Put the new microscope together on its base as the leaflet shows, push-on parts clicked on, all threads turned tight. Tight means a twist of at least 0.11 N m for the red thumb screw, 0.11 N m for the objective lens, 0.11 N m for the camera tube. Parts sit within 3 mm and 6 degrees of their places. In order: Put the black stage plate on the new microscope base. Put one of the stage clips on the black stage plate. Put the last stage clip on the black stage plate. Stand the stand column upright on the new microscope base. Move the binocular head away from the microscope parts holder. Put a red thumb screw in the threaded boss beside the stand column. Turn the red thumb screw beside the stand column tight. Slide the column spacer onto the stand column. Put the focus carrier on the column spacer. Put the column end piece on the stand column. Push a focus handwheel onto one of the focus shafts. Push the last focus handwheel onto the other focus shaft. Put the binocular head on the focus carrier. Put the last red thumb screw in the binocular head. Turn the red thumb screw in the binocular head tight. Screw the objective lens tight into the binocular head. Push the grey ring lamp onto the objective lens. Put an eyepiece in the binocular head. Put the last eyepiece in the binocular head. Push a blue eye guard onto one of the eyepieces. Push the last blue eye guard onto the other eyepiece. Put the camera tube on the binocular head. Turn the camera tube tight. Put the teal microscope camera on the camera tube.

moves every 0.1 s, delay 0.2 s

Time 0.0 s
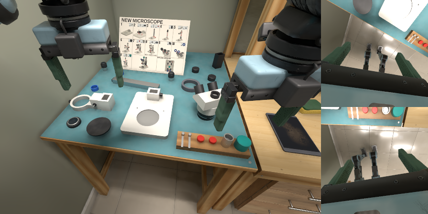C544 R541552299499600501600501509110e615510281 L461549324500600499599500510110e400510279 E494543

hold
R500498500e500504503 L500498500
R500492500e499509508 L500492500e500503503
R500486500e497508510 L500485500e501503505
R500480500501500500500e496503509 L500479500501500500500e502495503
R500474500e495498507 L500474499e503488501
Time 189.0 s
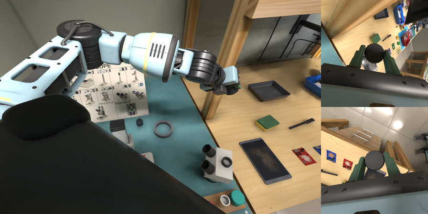C547 R645613261512599510435515425044e629543182 L569583357573560533568437463044e452539346 E534547

L546468487493507488500e529497495
L545470489493506489500e530497493
L540473492494505491500e528496492
L532481496496504493500e524496492
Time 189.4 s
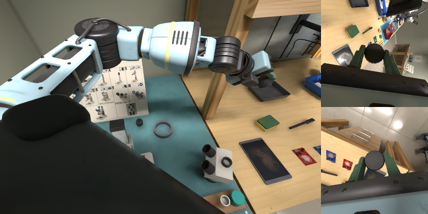C547 R645613261512599510435515425044e629543181 L589569351585549519553423465044e465537344 E534547

L525488500497503495500
L520490502498501497500
L511495501
L504499500
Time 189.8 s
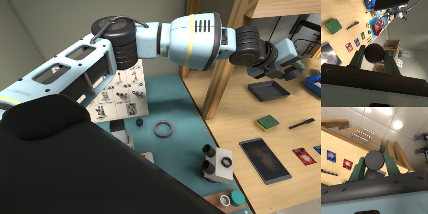C547 R645613261512599510435515425044e629543181 L601563350589543513545417467044e475536340 E534547

hold
hold
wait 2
B499499502
B497497508
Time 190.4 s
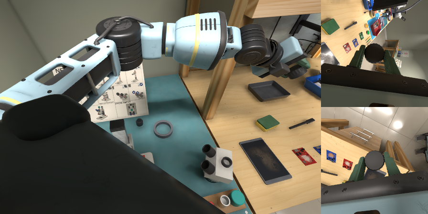C547 R645613261512599510435515425044e629543181 L602563350589543513545417467044e476536340 E534547

B494495517
B490492526
B487489535
B484486543
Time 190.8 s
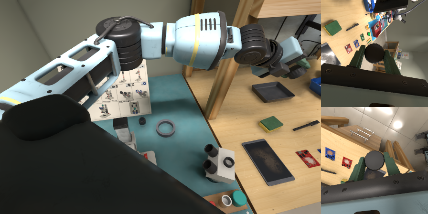C547 R645613261512599510435515425044e629543181 L602563350589543513545417467044e476536340 E534547

B481483550
B479481557
B477479563
B476477569
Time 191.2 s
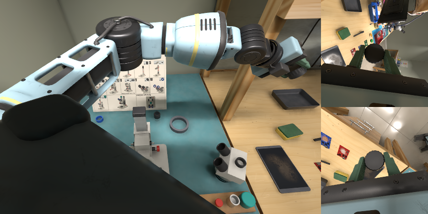C547 R645613261512599510435515425044e629543181 L602563350589543513545417467044e476536340 E534547

B474475573
B472474577
B472474579
B472473581
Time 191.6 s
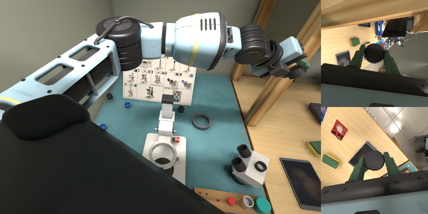C547 R645613261512599510435515425044e629543181 L602563350589543513545417467044e476536340 E534547

B471473580
B471472581
B472473579
B473474576
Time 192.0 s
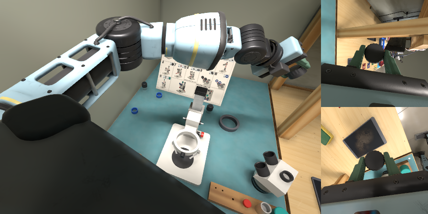C547 R645613261512599510435515425044e628543180 L602563350589543513545417467044e479536343 E534547

B474475573
B475477568
B477479564
B479481558
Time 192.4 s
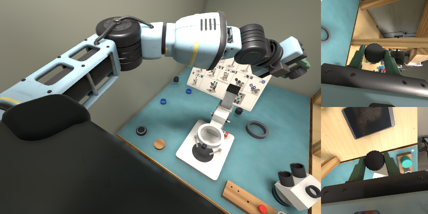C547 R645613261512599510435515425044e629543181 L602563350589543513545417467044e476536340 E534547

L500500501 B482484551
B484486543
B487489535
B490492527
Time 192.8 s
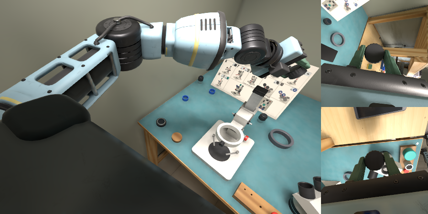C547 R645613261512599510435515425044e629543182 L602563350589543513545417467044e476536340 E534547

B493494518
B497497509
hold
hold
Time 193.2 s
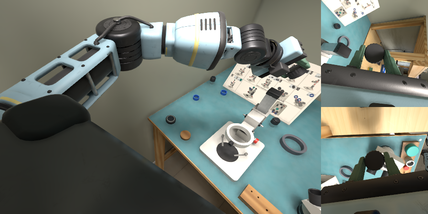C547 R645613261512599510435515425044e629543182 L602563350589543513545417467044e476536340 E534547

hold
hold
hold
E490500
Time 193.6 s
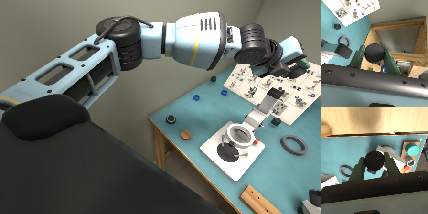C547 R645613261512599510435515425044e629543182 L602563350589543513545417467044e476536340 E534547

E465500
E432500
E402500
E385500
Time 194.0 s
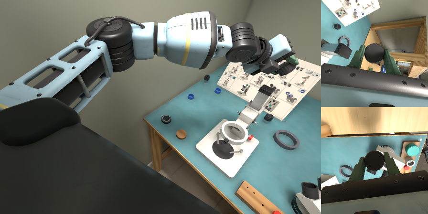C547 R641613279510599511445515418044e635543198 L587563362587543524549417473044e463536336 E527547

E386500
E406500
E440500
hold
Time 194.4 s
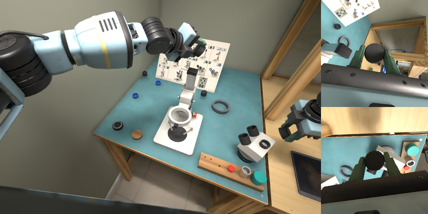C547 R600613343504599515492515401044e634543269 L512563389564543564556417501044e416536306 E498547

hold
hold
hold
hold
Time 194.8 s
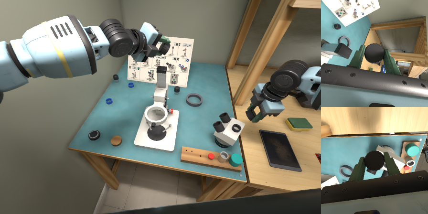C547 R592613349503599515498515401044e632543278 L502563389559543568556417504044e412536300 E494547

hold
R487500502500500505500 L499499503501501494500
R474500504500501509500 L497498506502503488500
R467499505500501511500 L494501508502503484500
R463499506501501512500 L492502509503503484500
R461499506501502513500 L490507510504502486500
